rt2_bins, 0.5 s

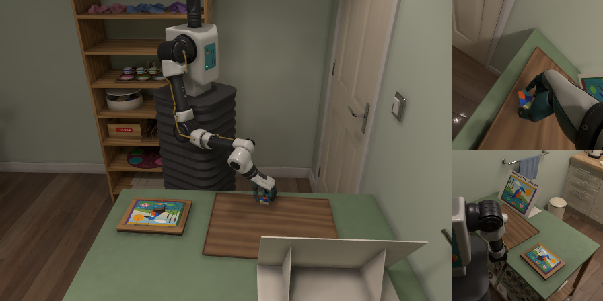R 486 -220 24, 2 1 -100, 87 50 2, 30, tips 15 16 124, 15 77 125, 6 44 75, -10 40 66, -22 39 59. Base. Camera 1005 -1288 898, -49 73 -48, 84 55 -1

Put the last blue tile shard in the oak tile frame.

0 128 128 128 128 128 128 239 128 135 128 128 120 128 128 128 128 128 128 128 128 128 128 128 128 128
